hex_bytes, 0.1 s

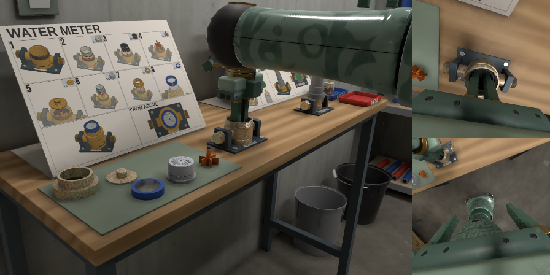R 338 1 788, 0 100 0, 75 0 67, 110. L 81 282 843, 0 100 1, 66 0 75, 12. Base. Camera 319, 1 35 94, 100 -2 0

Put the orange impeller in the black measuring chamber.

8008008008008008000007F37F577F800800800E34800800800
